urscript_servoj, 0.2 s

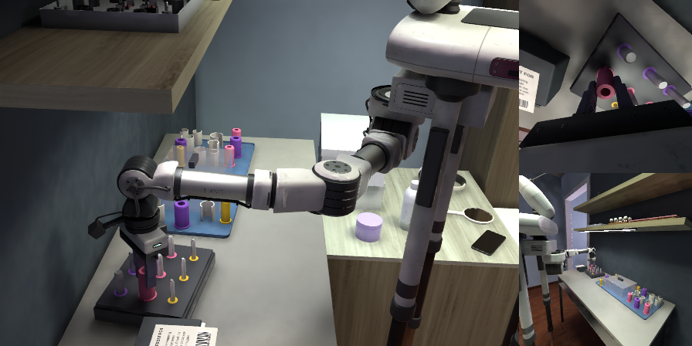R joints -93 93 87 66 89 94 140, 562 558 876, 0 2 -100, 92 -39 0, 30. Torso joints 571. Base. Camera -20 1201 1555, 41 -79 -46, -88 -47 3
servoj([-1.6222, 1.6245, 1.5181, 1.1517, 1.5563, 1.6322, 2.4379])
rq_move(185)
set_torso([0.571])
set_base([0.000, 0.000, 0.0000])

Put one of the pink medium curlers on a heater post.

servoj([-1.6228, 1.6227, 1.5195, 1.1528, 1.5573, 1.6299, 2.4376])
rq_move(151)
set_base([0.000, 0.000, 0.0001])
